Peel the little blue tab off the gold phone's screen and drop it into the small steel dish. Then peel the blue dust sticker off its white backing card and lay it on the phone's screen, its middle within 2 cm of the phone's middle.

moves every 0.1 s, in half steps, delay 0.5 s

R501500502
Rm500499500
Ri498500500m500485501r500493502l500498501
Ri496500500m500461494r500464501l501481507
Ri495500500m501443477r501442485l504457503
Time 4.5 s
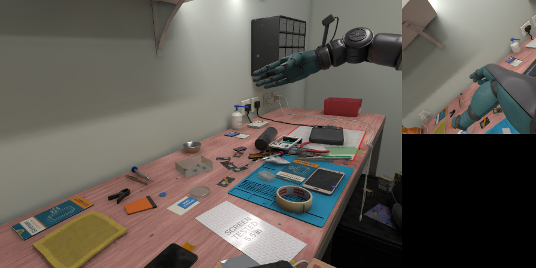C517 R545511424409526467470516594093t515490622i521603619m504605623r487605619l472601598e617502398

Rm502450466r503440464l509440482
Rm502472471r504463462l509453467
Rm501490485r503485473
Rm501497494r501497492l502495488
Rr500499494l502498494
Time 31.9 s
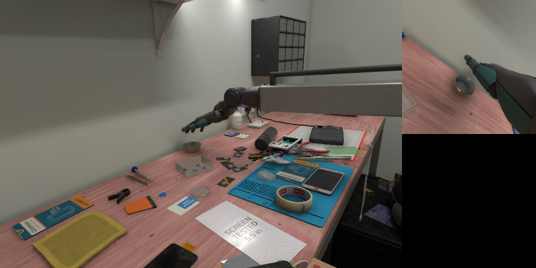C517 R496576475482598508425481563023t564601573i527637596m506641606r483631603l460605595e547530441

Rl504475503
Rt501499501i499493499m500490498l502485500
Rr500495499l501492500
Ri500497499l501495500
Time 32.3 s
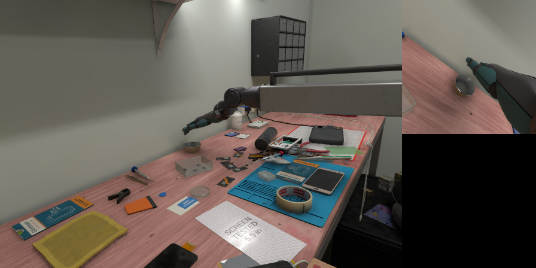C517 R496576475482598508425481563009t562599577i525617608m505628613r484630602l461614587e548530441

hold
hold
hold
Ri498495503m499495503r501495503l498496502
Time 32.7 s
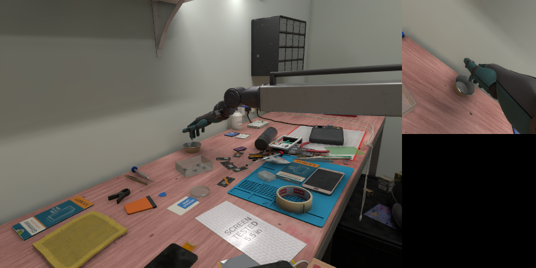C517 R496576475482598508425481563000t565596579i524592611m505595617r487589612l466581597e548530441

Rm499494503r500495503l497495503
Ri498495503m498494503r498494503l497495502
Ri499495503m499492502r498488499l500488498
Ri499494503m501486497r500486498l501489498
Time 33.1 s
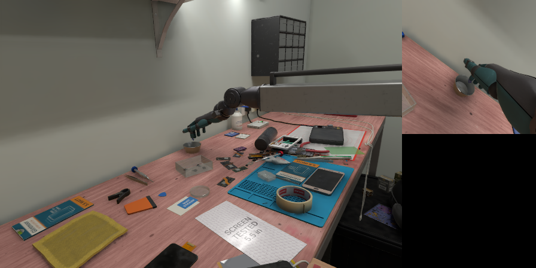C517 R496576475482598508425481563000t565596580i524589610m505593616r486587611l467576597e548530441

Rm502486497r501487497l502489497
Ri500500502m501486496r502487496l503490496
Ri500502502m500487495r502488495l504491496
Ri500503502m500487494r501488494l504491495
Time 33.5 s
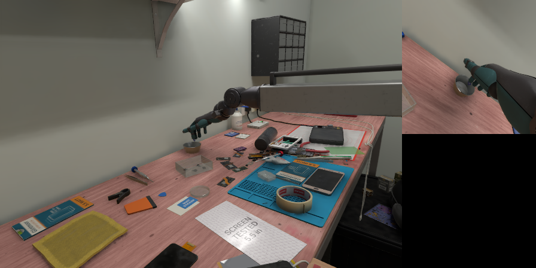C517 R496576475482598508425481563000t565596580i521583613m503586619r485581614l464571599e548530441

Ri500504501m500488493r501489493l503492495
Ri500505501m501489493r501489493l503492494
Ri500505501m501489492r502490492l503492494
Ri500504501m500490491r502491492l503493493
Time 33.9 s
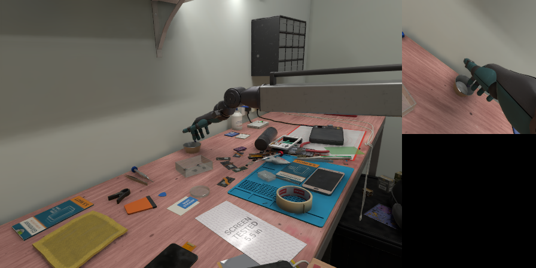C517 R496576475482598508425481563000t565596580i521579616m504568616r487563610l467555595e548530441

Ri500504501m501491491r502491491l503494493
Ri500504501m501491490r501492491l503494492
Ri500504501m500492490r501493490l502495492
Ri500505500m500493490r501494490l502495492
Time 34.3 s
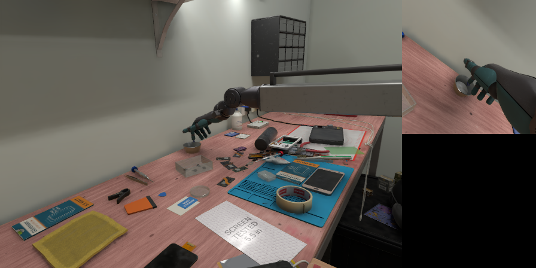C517 R496576475482598508425481563000t565596580i521585618m505553607r488548601l472545588e548530441

Ri500505500m500494489r501494490l502496492
Ri500505500m500495489r500495489l501496493
Ri500504500m500495490r500496490l501496494
Ri501505500m500496492r500496491l501497495
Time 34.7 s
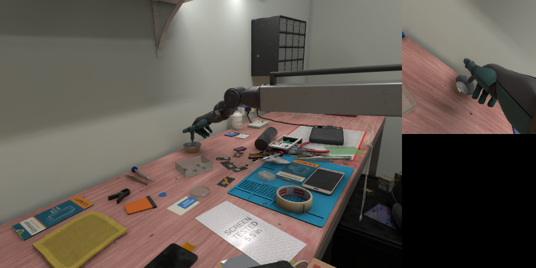C517 R496576475482598508425481563000t565596580i521590619m506540595r490537590l476536579e548530441

Ri501505499m500497495r501497494l502498496
Ri500506499l501499498
Ri500506498r500499498
Ri500506498
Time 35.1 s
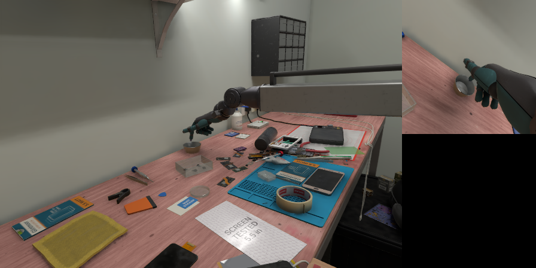C517 R496576475482598508425481563000t565596580i521597620m506533581r491530576l477531569e548530441

Ri500506498
hold
Ri500502499
hold
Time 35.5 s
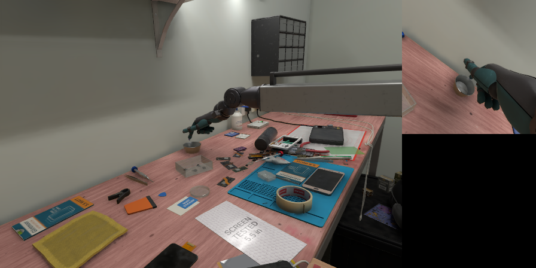C517 R496576475482598508425481563000t565596580i522604619m506529574r492526569l479528564e548530441

hold
R510508493491498498500
R521520486480494495500
R522526483479496493500
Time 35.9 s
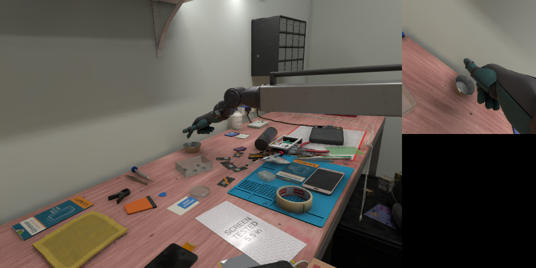C517 R496576475482598508425481563000t565596580i522610616m506529574r491526568l479528564e548530441

R521526486481498493500
R516526491
R510526497
R504522501498500499500
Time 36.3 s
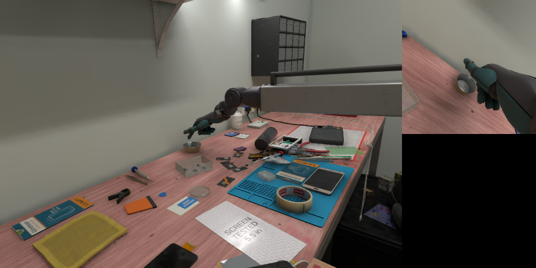C517 R497577474483599504424485563000t565596580i522611616m506529574r491526568l479528564e548530441

R501514504
R498508507500500500500
R496510509i500497501
R495510512500500500500i500495502
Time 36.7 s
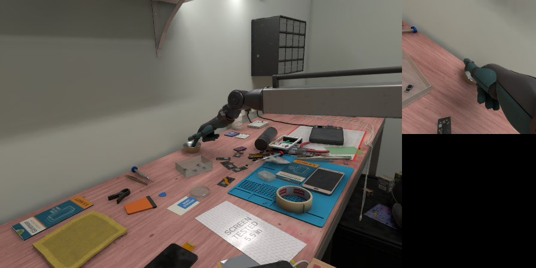C517 R501583471487599493423494563000t565596580i522611616m506529574r491526568l479528564e551533444

R496510514502500501500i500492503
R496508514505500505500i500493503
R497508513504500505500i500494503
R498510509501500504500i498494502
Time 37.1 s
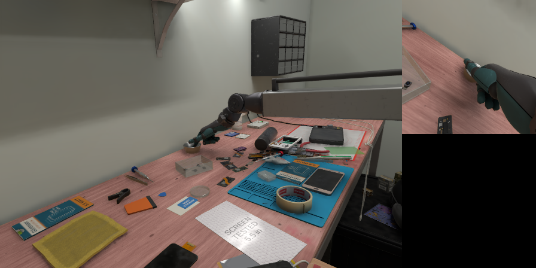C517 R501586471487599493423494563000t565596580i522613615m506529574r491526568l479528564e551536445

R499512504i496497501
R501512504i494502499
Ri493504498
Ri493506497
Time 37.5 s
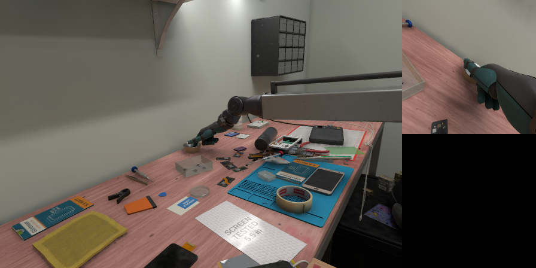C517 R500587474484599495423490563000t565596580i523606618m506529574r491526568l479528564e551538446

Ri496506497
Ri502506497
Ri507503499
Ri509499501
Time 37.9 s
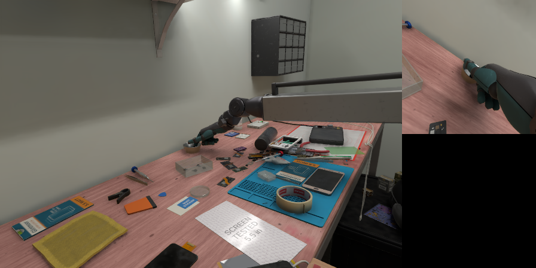C517 R500588475482598496423488563000t565596580i521607618m506529574r491526568l479528564e551539446

R498502501499500498500i508493504
Ri506489505
Ri504489505
R499502498509502495500i502491504
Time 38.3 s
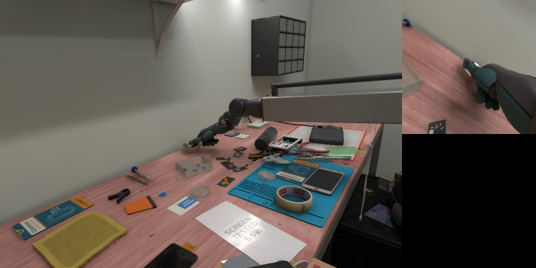C517 R500589475482598496423489563000t565596580i518616613m506529574r491526568l479528564e551540447

R499504496522502490500
R498506494527502486500
R501508496532502487500
R501510496532500489500
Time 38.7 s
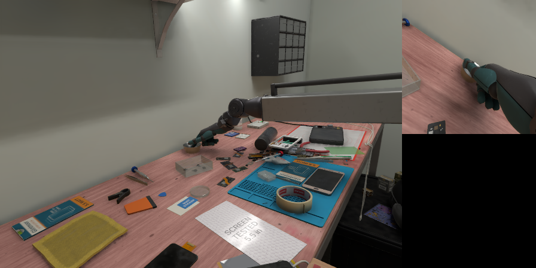C517 R500589476483598496423489563000t565596580i527614615m506529574r491526568l479528564e551540447

R501510498531498491500
R500510500529496492500
R501512502527494492500
R503510503525492493500
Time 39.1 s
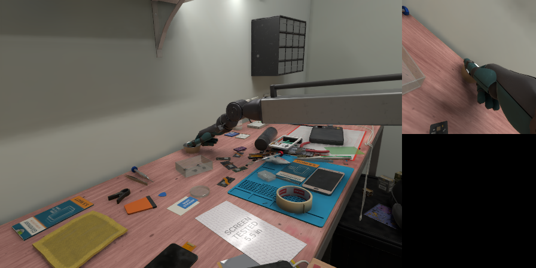C517 R500589476489599513424483562000t565596580i528610616m506529574r491526568l479528564e549540441

R504510505521492494500
R503508503513494494500
hold
hold
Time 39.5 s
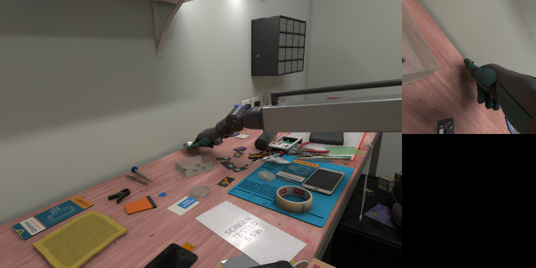C517 R500590476493593535422473556000t565596580i528610616m506529574r491526568l479528564e547545432

R501502502
R501494502
R501484498
R500474494
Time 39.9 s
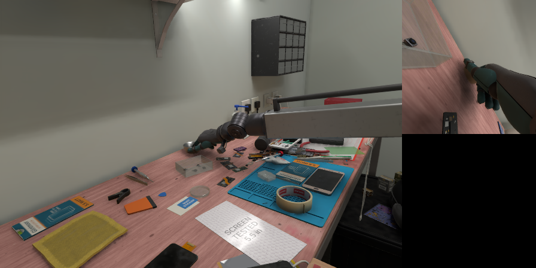C517 R500590477493588547418468548000t565596580i528610616m506529574r491526568l479528564e548549429

R500456492
R502444491
R503462495
hold
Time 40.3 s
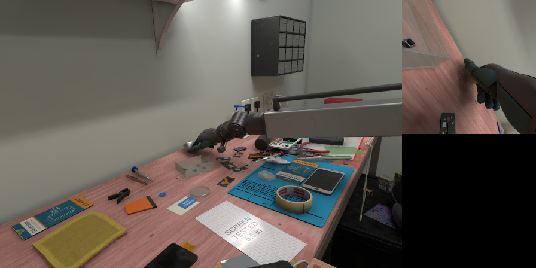C517 R500589477494588547418469548000t565596580i528607618m506529574r491526568l479528564e548548429

hold
hold
hold
hold
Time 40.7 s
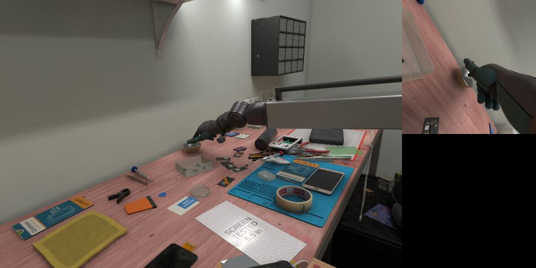C517 R501580475494588547418469548000t565596580i529605619m506529574r491526568l479528564e548540427

R502482499500494500500
R505464495501488498500
R506446486501484498500
R503432474501480496500
R496436457501480496500
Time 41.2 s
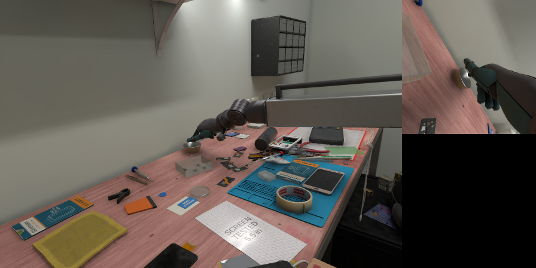C517 R501579475495588547418469548000t565596580i529605619m506529574r491526568l479528564e548539427

R490448449501482498500
R488464456499486498500
R492476471499492498500
R497488488500496500500
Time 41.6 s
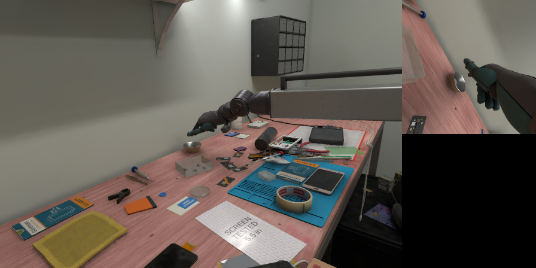C517 R501570473491588547413470540000t565596580i529605619m506529574r491526568l479528564e551532427

R499496498
R501500502
hold
hold
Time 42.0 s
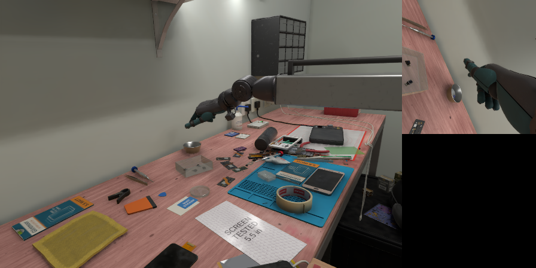C517 R499560463488588546408472529000t565596580i529605619m506529574r491526568l479528564e553522421

hold
Rt502498501
Rt511478514i498500500m500504513r500500507l500500501
Rt505448532i495499500m499524537r499508529l499503515
Rt477422541i494499501m499551546r497542551l496521535
Rt444418528i495499500m499567532r496568543l494556536
Rt449444510m499545512r498563520l493564519
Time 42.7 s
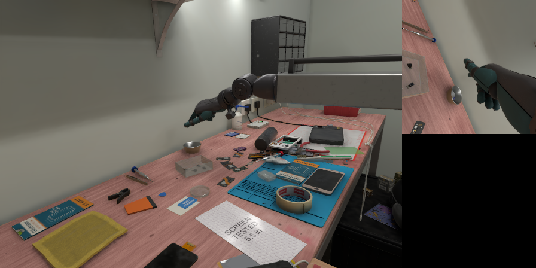C517 R499559462487588546408472528000t565596580i529605619m506529574r491526568l479528564e553521420

Rt472471498m500524500r499540500l495549499
Rt489489497m500512499r500518497l500520495
Rt494496499r500508498l500509495
R500500492499496498500t496502500i500497501m500494500r500498499l501496502
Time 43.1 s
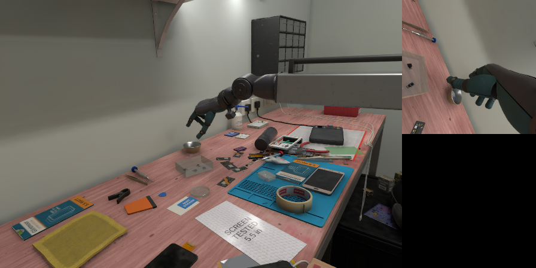C517 R499559462487588546408472528036t560533619i523604619m505564619r489549612l477540592e553521420

R496502472499488496500t498507500i500494502m500488500r500493499l501492504
R492506450496480493500t499510500i500491503m500489500r500490500l501491504
R487508431495474491500t500510500i500490503m500491500r500490500l500492503
R484508419495468491500t500510500i500490502m500491500r500489500l500492503
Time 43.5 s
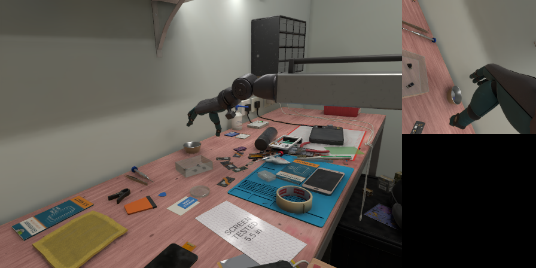C517 R499559462487588546408472528093t518491622i521604619m504603623r488604620l471598601e553521420

R485508417495466489500t500510499i500490501m500490499r500489500l500491503
R487508416493466490500t500509500i500490501m500489500r500490500l500490502
R485508417493466490500t500508500i500489500m500489500r500490500l500495501
R486510419495466489500t500507500i500489500m500495500r500489500l500497501
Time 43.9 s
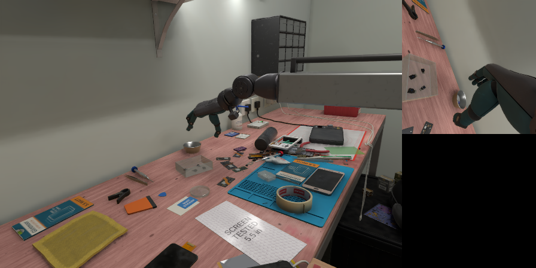C517 R497560453486589544404476518080t515499622i521596621m504592623r488595620l472590604e553520417

R486512419494466487500t500507500i500491500m500496500r500495500l500496501
R486512419492468488500t500508500i500497500m500497500r500496500
R484514421492468488500t499500500i500498500m500499500
R486518421494466487500t500506498i500494499m500497499
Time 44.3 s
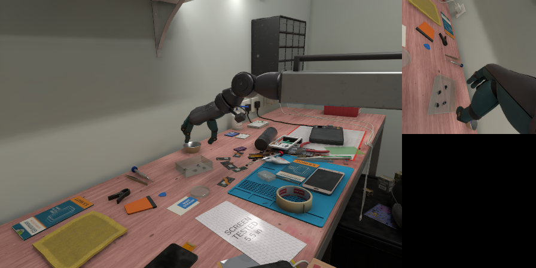C517 R494562434483591537401484493056t515510622i521583623m504579623r488582620l472579607e551519410

R487520423494466485500t500501500i500499500m500499500
R486524427493468483500t500501500i499500500m499500500
R488530433493470483500t501510498i500496499m500498499
R489538439495472481500t500501500i500501500m500500501
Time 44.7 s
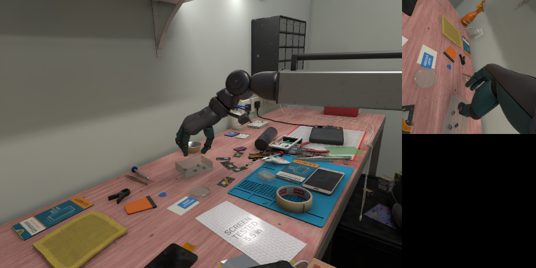C517 R490564416483594529405493469039t515519622i521573623m504573623r488574620l472574608e547518403

R491544444496472478500t500500501m500500501
R493540454497476480500t499497501
R496530470496484487500
R497516482498490492500
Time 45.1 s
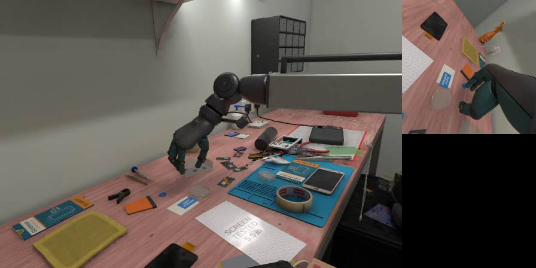C517 R487569398488597522415502447036t515521622i521571623m504572623r488573620l472574608e539519396

hold
R501500502
R501500502
hold
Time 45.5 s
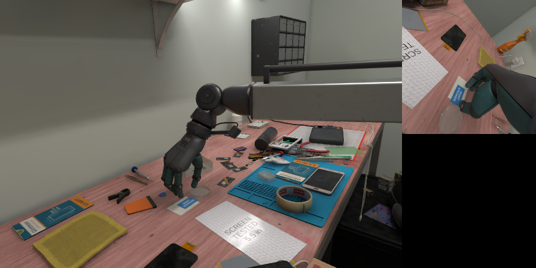C517 R486578387498598518428511432034t515523622i521572623m504572623r488573620l472574608e528524391

R501504502495500497500
R499516504489502491500
R498522507489502489500
R499520504
R501512498498504499500
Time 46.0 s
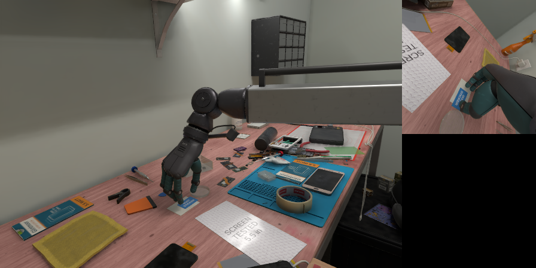C517 R486580385500598518430513429034t515523622i521572623m504572623r488573620l472574608e526525390

R500504494500508500500m500501500
R499504488500516500500
R499504482500524500500m500502500
R503504481499530498500i500503500m500503500
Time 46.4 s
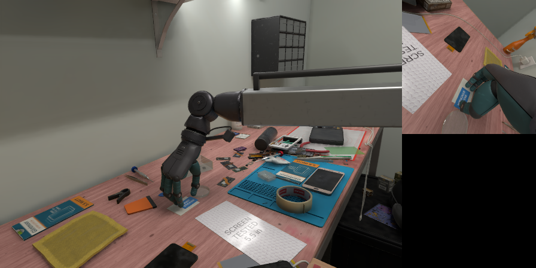C517 R485583385505599512430512429034t515523622i521572623m504572623r488573620l472574608e523528393

R506504484499534498500
R507502488502526499500i501504501
R505502495502514499500i501504501m500503501
R502498499500506500500
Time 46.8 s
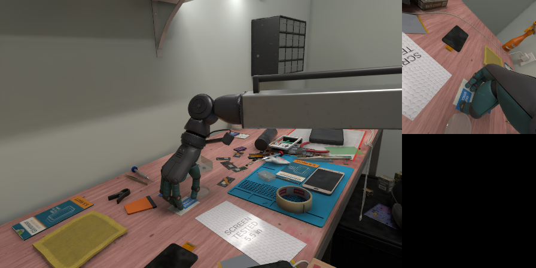C517 R485584384506599510426512434032t515523622i521570623m504570623r488573620l472574608e524529391

R501490502i500503500m500500501
R505488505497498503500m500499500
R511492509488494508500i500499500
R514500515480492510500i500498500
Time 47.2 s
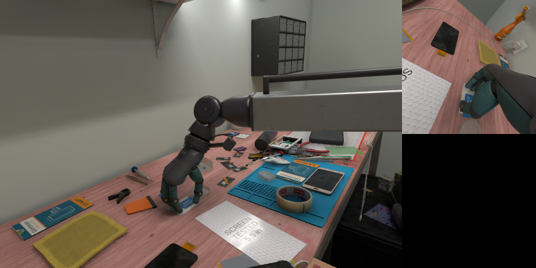C517 R486584380509599509413512452033t515523622i521571623m504572622r488573620l472574608e527529385

R515502517478492510500
R512500513482494509500
hold
hold
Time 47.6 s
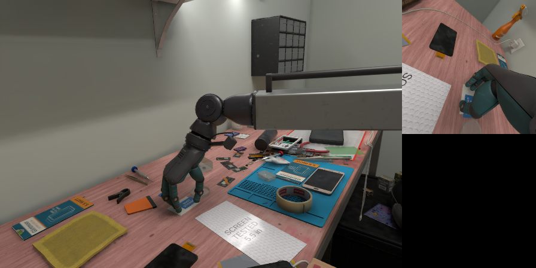C517 R486583380509599508412512454036t515523622i521574623m504574623r488573620l472574608e529528385

hold
hold
R498500509507492496500
R494502516515484494500
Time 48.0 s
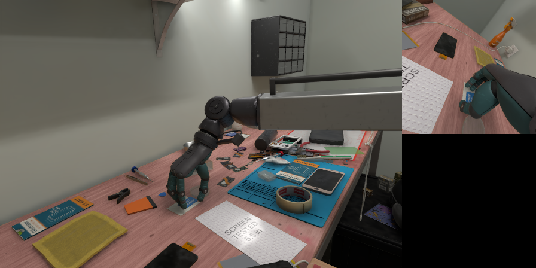C517 R489582382501600493415497448034t515523622i521572623m504573623r488573620l472574608e534531394

R493500519517482495500
R495500518515484496500
R499508511510490497500
R499516504
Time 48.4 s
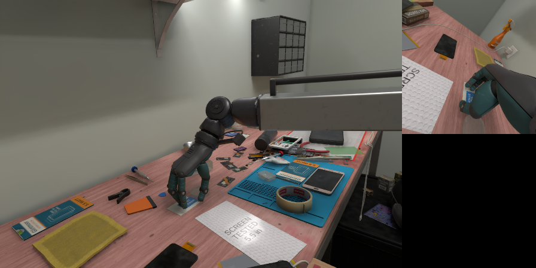C517 R489582382501600493415497448034t515523622i521572623m504573623r488573620l472574608e534532394

hold
hold
R502506501499502502500
R502504499495504505500
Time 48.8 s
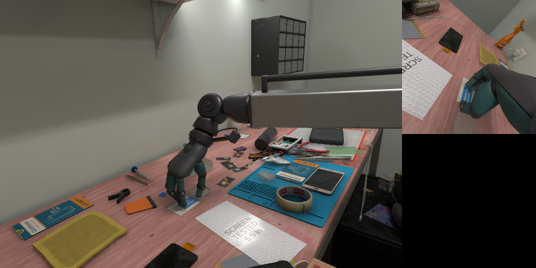C517 R488583386505600505422507438034t515523622i521572623m504573623r488573620l472574608e528529395

R502504493495510504500
R501504487498516501500
R499502490500512500500m500502501
Ri500501499
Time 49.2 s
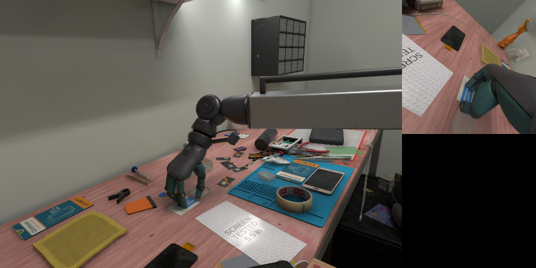C517 R488584386504600506423507437034t515523622i521572623m504571622r488573620l472574608e528530395

Rm500503501
hold
hold
Ri500500501m500504502
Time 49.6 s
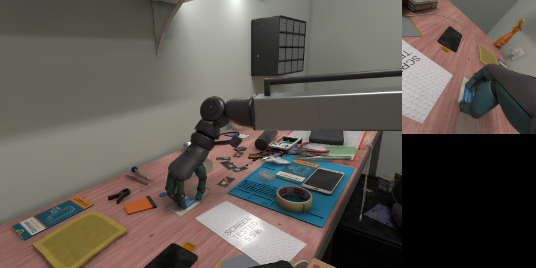C517 R488584385502600503418504442033t515523622i521571623m504570622r488573620l472574608e531531393

hold
hold
R502492501
R504482505
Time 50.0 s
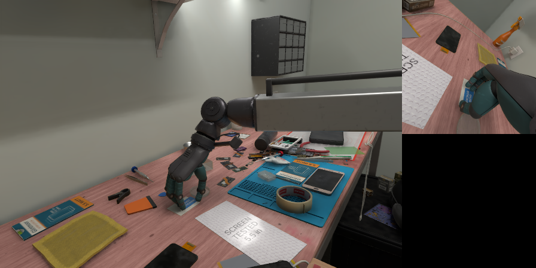C517 R488584384502600504417504444034t515523622i521572622m504571622r488573620l472574608e531531392

R516482527498502499500m500500499
R528488550m500498499
R534494557496502501500m500498499
R533496553
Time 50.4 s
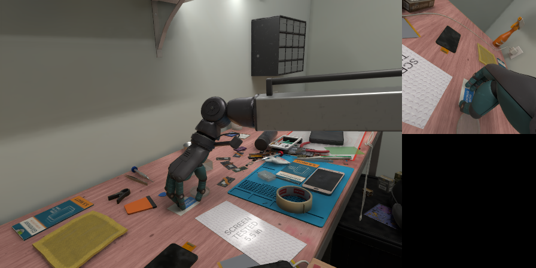C517 R488584384502600504417504444034t515523622i521572623m504572624r488573620l472574608e531531392

R520496534498500501500
R506498513
hold
hold
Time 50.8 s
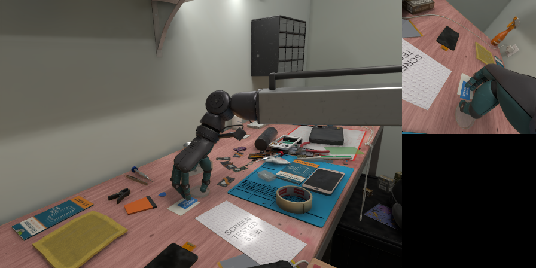C517 R492581391502600502417503445035t515523622i521572623m504573623r488573620l472574608e534528397

hold
Rt515505501i500507500m500504501r500501500
Rt540525494i502534494m500523502r499511501l499504499
Rt550545479i504555481m500553493r498533497l496515497
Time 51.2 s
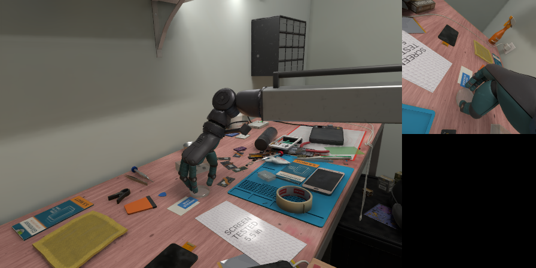C517 R495581397502600501417502445034t515523622i521572623m504573623r488573620l472574608e538528404

Rt535559463i505554472m500565478r496551486l492530488
Rt501559457i503532478m501545478r496550477l491536479
Rt487538472m501521484r497532480l493529478
Rt489517487m500507493l497512489
Rt494503499i501500499m500498502r500506494
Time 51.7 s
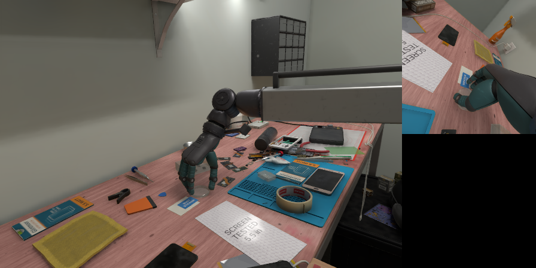C517 R495581397502600501417502445040t544537621i522594621m504588625r487580621l471577607e538528404

Rt496493509i502492508m500459521r501483513l500495505
Rt490485515i503481516m501407509r504431520l504464518
Rt482480516i502476517m501397472r508397488l514428505
Rt479484509m500430452r508414458l519424476
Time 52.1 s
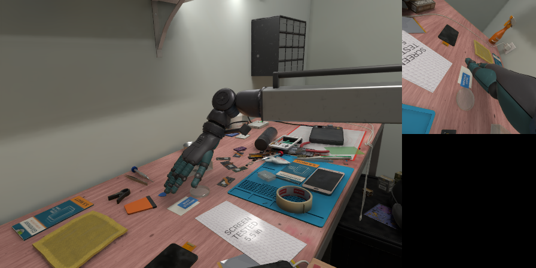C517 R495581397502600501417502445025t560601576i526637596m504644603r483636599l461616586e538528404

Rt486491504i500490505m500475467r505458457l508450463
Rt494497499l508483475
Rt499498501m500498493r500498491l505498492
R502502501r500499494l502499494
